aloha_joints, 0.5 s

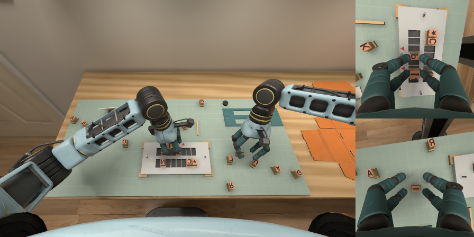R joints 80 59 -105 109 98 -83 -35, 335 -239 881, -42 5 -91, 13 99 0, 32, tips 19 -24 130, 19 24 130, -19 24 130, -19 -24 131. L joints 35 23 -57 110 54 -96 67, 361 12 880, -10 -24 -96, -99 -1 11, 15, tips 19 16 131, 19 -15 131, -19 -16 131, -19 17 131. Torso joints 743. Base. Head 0 57. Camera 123 -1 1429, 54 0 -84, 0 -100 0
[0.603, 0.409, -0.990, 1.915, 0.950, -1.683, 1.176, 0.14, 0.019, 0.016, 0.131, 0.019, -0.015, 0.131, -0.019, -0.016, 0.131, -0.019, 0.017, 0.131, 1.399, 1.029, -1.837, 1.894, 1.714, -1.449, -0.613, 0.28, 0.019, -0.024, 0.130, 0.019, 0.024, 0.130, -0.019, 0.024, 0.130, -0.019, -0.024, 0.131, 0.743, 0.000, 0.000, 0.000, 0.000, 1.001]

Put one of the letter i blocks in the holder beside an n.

[0.577, 0.411, -1.007, 1.868, 0.929, -1.635, 1.141, 0.14, 0.019, 0.016, 0.131, 0.019, -0.016, 0.131, -0.019, -0.009, 0.129, -0.019, 0.007, 0.128, 1.351, 1.004, -1.848, 1.850, 1.693, -1.399, -0.630, 0.29, 0.019, -0.025, 0.131, 0.019, 0.024, 0.131, -0.019, 0.024, 0.130, -0.019, -0.024, 0.131, 0.743, 0.000, 0.000, 0.000, 0.000, 1.001]
